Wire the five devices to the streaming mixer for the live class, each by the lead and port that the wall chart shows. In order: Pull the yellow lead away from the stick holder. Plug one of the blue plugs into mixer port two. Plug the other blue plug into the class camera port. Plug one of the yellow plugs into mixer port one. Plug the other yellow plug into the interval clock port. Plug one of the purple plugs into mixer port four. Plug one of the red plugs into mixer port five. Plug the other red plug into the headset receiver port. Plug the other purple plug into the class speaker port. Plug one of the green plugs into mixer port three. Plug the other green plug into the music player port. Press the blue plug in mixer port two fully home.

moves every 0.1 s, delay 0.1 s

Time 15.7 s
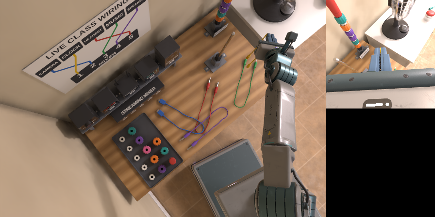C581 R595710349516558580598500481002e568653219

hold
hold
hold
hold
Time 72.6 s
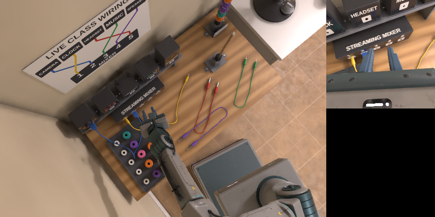C581 R487765291476571566594500534029e542676190

R546514536501522500500e484525505
R546515535503523500500e481531504
R546516534504523500500e480537504
R545517533505522500500
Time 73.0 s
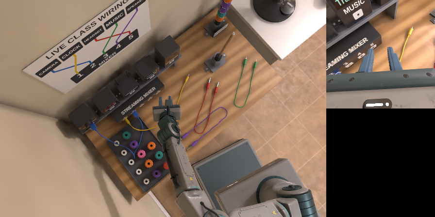C581 R505772305498570572600500503029e536685192

R544517531506521500500
R539519527505519499500
R532521522504516499500
R520525514503510499500
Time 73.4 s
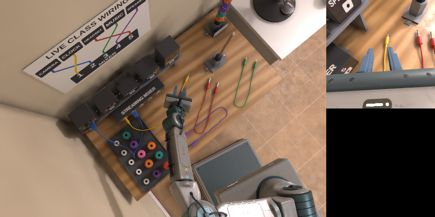C581 R522779317519565574597500475029e528701196

R510524507502505500500
R503516502e496517500
R501506500500501500500e498509499
hold
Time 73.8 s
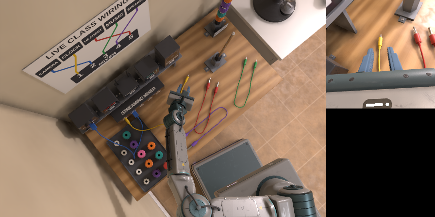C581 R526787320524563574595501468029e525712199

hold
hold
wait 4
R504506514
R507513527500499500500
